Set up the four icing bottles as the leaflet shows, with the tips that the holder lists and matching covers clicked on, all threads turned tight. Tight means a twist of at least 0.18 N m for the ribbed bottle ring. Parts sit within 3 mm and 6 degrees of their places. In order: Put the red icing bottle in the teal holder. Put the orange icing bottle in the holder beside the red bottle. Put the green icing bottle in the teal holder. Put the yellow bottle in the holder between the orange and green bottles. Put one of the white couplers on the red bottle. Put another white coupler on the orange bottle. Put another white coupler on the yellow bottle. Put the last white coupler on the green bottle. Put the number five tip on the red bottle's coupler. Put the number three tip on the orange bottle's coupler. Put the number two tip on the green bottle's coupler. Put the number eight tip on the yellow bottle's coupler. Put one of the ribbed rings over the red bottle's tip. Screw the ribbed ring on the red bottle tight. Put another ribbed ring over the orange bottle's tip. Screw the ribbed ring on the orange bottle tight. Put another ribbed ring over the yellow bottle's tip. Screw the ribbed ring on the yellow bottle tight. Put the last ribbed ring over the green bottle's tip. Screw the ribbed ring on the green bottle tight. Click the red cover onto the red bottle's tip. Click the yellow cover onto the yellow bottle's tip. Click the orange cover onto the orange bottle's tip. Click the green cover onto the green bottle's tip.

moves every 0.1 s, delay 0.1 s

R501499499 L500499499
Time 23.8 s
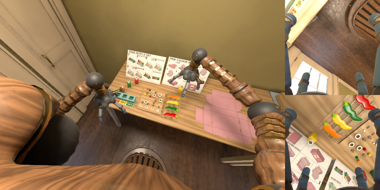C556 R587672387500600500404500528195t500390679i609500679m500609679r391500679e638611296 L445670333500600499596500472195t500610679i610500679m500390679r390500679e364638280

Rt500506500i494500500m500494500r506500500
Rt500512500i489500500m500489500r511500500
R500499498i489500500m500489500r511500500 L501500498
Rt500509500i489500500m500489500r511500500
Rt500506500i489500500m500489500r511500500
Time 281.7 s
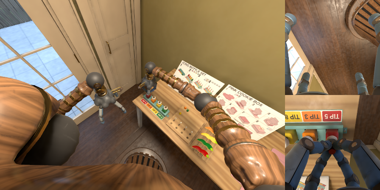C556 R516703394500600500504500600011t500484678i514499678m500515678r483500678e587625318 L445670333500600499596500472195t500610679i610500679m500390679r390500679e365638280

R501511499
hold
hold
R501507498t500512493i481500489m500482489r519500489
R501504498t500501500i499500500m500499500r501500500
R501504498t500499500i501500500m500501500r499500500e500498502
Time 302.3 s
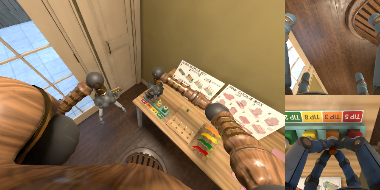C556 R529703380500600500503500600020t500480678i520499677m500520678r481500678e602633306 L445669333500600499596500472195t500610679i610500679m500390679r390500679e365638280

R502489498t500499500i501500501
R507483498
R514480495i499500500
R526483491
R537490488e527499485
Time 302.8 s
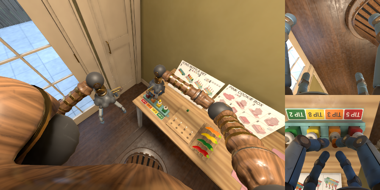C556 R532696380500600500502500600028t500476679i524500679m500524678r476500679e606631306 L445670333500600499596500472195t500610679i610500679m500390679r390500679e365638280

R545497485e531501479
R549501484e531504475
R549508484e528506473
R548513485e525506473
R548517486e523506472
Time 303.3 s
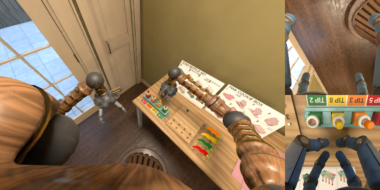C556 R556696372499600500502500600028t500476679i524500679m500524678r476500679e623633292 L445670333500600499596500472195t500610679i610500679m500390679r390500679e365638280

R547519486e520506472
R547519485499500499500e519505472
R546519485e518503473
R546519485e516503473
R547519485e515502473
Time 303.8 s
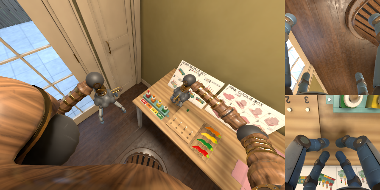C556 R582706365500600500502500600028t500476679i524500679m500524678r476500679e636637276 L445669333500600499596500472195t500610679i610500679m500390679r390500679e364638280

R546519485e514501475
R543519486
R535519489
R525519492
R514515495
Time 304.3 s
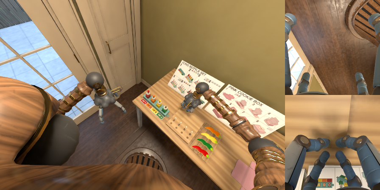C556 R605717358500600499502501600028t500476679i523500679m500524678r476500679e642638261 L445669333500600499596500472195t500610679i610500679m500390679r390500679e364638280

R505510498
R500505498
hold
R500499499
hold
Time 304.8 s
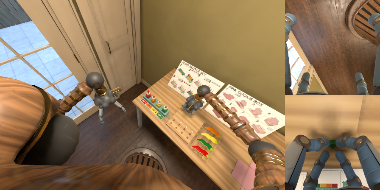C556 R609723357500600499502501600028t500476679i523500679m500524678r476500679e642640259 L445670333500600499596500472195t500610679i610500679m500390679r390500679e364638280

hold
R500502499
R500504500
R500508500
R500510500501500500500
R500509499
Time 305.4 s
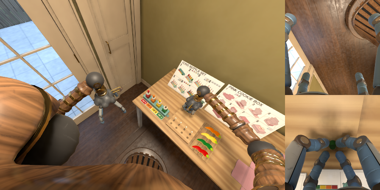C556 R609725357500600499502501600028t500476679i523500679m500524678r476500679e641640259 L445670333500600499596500472195t500610679i610500679m500390679r390500679e364638280

R500505499e500499502
R500502499
hold
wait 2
Rt500505500i496500500m500496500r505500500
R499499499
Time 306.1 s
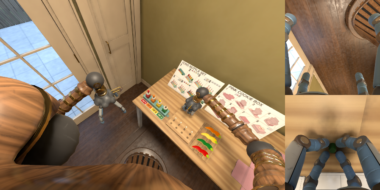C556 R609728358500600500502500600028t500476679i523500679m500524678r476500679e641641259 L445669333500600499596500472195t500610679i610500679m500390679r390500679e364638280

Rt500505500i496500500m500496500
Rt500505500i495500500m500495500r505500500
Rt500505500i495500500r505500500
Rt500505500i495500500m500495500r505500500
R500500499500501500500t500504498i494500497m500494497r506500497
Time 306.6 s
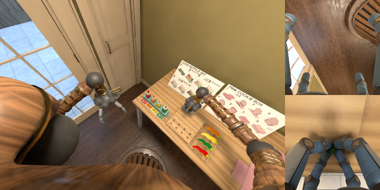C556 R609728358500600500502500600016t500483679i518500679m500519679r482500679e641641259 L445670333500600499596500472195t500610679i610500679m500390679r390500679e364638280

R500499499t500513492i481500488m500480488r519500488
R500496498500500500500t500521485i469500478m500468478r531500478
R498491499500499500500t500524483i467500475m500465474r534500474
R492484499t500523484i468500476m500466475r534500475
R485477498t500522485i468499477r533501476
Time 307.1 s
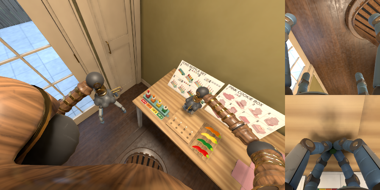C556 R609726357500600500502500600012t500486678i516501678m500517679r484500678e641640259 L445670333500600499596500472195t500610679i610500679m500390679r390500679e364638280

R475473498
R467472498r533502476e498496512
R462473497e496497515
R460472497e493498517
R458472498e490499519
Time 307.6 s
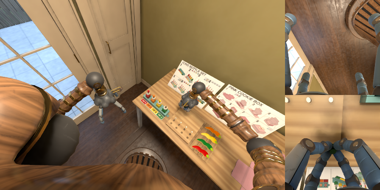C556 R594711357500600500502500600011t500486678i515501678m499517678r484499678e641639263 L445669333500600499596500472195t500610679i610500679m500390679r390500679e364638280

R458472498e489499520
R458474497t500521486i469498478m501466475r533503476e488499522
R458476497e486499523
R457482497e483500523
R459488497e482502521
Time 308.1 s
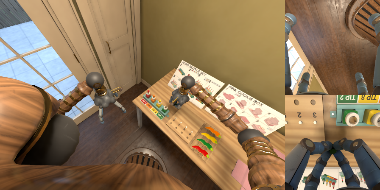C556 R570697356500600500502500600011t500486678i515501678m500517678r484500678e635638274 L445670333500600499596500472195t500610679i610500679m500390679r390500679e365638280

R466496497e483503516
R475503498e486504511
R486507499
R495508499i469497478r533504476
hold
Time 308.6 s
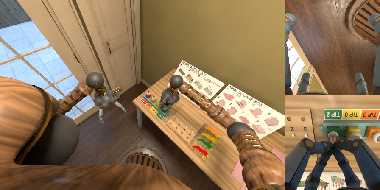C556 R554696355501600500502500600011t500486678i515501678m500517678r484500678e627640282 L445670333500600499596500472195t500610679i610500679m500390679r390500679e365638280

hold
R501499498501500500500
R500500498
hold
hold
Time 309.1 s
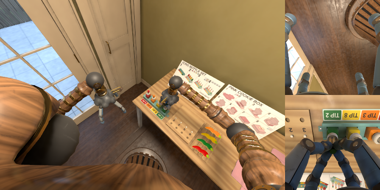C556 R553697355500600500502500600011t500486678i515500678m500517678r484500678e626641281 L445670333500600499596500472195t500610679i610500679m500390679r390500679e365638280

R501501498
R501503497
R501505498
R501505498
R501505498
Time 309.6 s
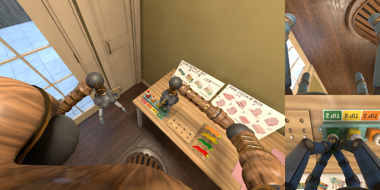C556 R553699354500600500502500600011t500486678i515500678m500517678r484500678e626642281 L445670333500600499596500472195t500610679i610500679m500390679r390500679e365638280

R500505499
R500505499
R501505499
R501505499
R501505499
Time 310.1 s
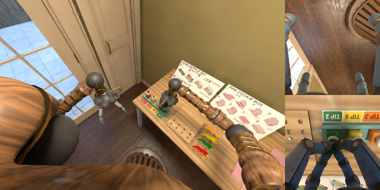C556 R553702354500600500502500600011t500486678i515500678m500517678r484500678e626643280 L445670333500600499596500472195t500610679i610500679m500390679r390500679e365638280

R501507499
R501509499
R501510499
R501512499t500522485i468500477m500467477r533499477
R501513499
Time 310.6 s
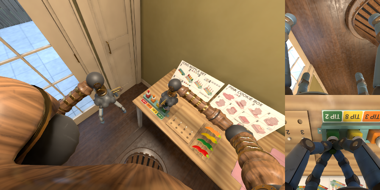C556 R553702355500600501502499600011t500485678i515500677m500516677r484501678e626643280 L445670334500600499596500472195t500610679i610500679m500390679r390500679e365638281

R501500500
R501500499
R501502499
hold
hold
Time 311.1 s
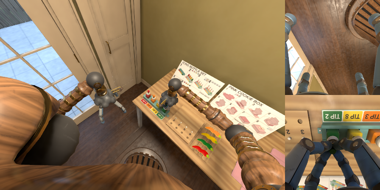C556 R553702355500600500502500600011t500485678i515501677m499517678r484498678e625643280 L445670334500600499596500472195t500610679i610500679m500390679r390500679e365638280

hold
R501499499
Rr533503475
hold
hold
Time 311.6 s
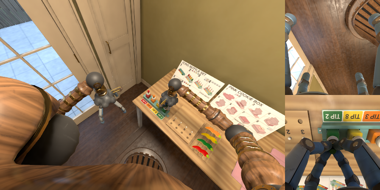C556 R553702354500600500502500600011t500485677i515501677m499517678r484498678e625643280 L445670333500600499596500472195t500610679i610500679m500390679r390500679e365638280

R501501498t500519488i473499481m501471480r529503480
R501502498t500508495i488500493m501487493r513501493
Rt500499500i500500501m500500501r500500501
Rt500499500i501500500m500501500r499500500
Rt500499500i501500500m500502500r498500500
R501501499t500499499i502500499m500502499r498500499
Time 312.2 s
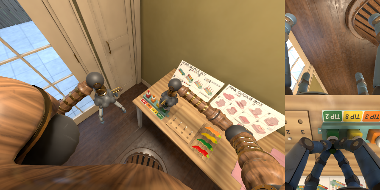C556 R553702355500600501502499600015t500483678i517501678m499518679r482498679e625643280 L445670334500600499596500472195t500610679i610500679m500390679r390500679e365638280

R501497499t500496499i504500499m500504499r496500499
R501492499t500488500i512500500m500512500r488501500
R501482499t500483501i517500501m501516501r484502501
R502474500i513499501m501512501r487502501e510482513
R507471505t500493501e517471518
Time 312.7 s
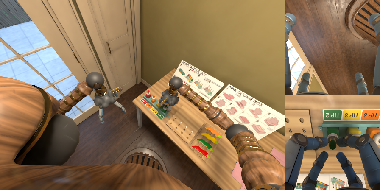C556 R553697354500600501502499600041t500469678i530501678m500531678r470499678e626642280 L445670333500600499596500472195t500610679i610500679m500390679r390500679e365638280

R514472511e519465519
R517478515499499501500e517466516
R518484515e511476511
R514490511e506488505
R508494506
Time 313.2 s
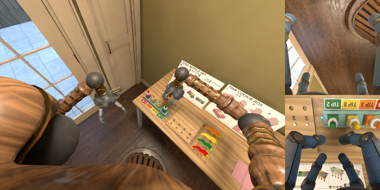C556 R561685362500600500501500600049t500465679i534500678m500534679r465500679e634626288 L445670333500600499596500472195t500610679i610500679m500390679r390500679e365638280

R504496502
hold
hold
hold
hold
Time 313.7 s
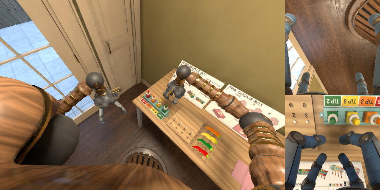C556 R562684363500600500501500600049t500465679i534500678m500534679r465500679e635625289 L445670333500600499596500472195t500610679i610500679m500390679r390500679e365638280

R501500498
hold
R501500498
hold
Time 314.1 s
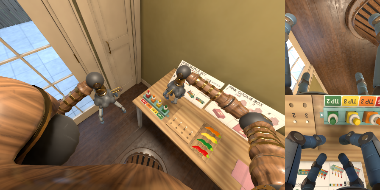C556 R562684363500600500501500600049t500465679i534500678m500534679r465500679e635625289 L445670333500600499596500472195t500610679i610500679m500390679r390500679e365638280

hold
hold
hold
hold
hold
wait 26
done
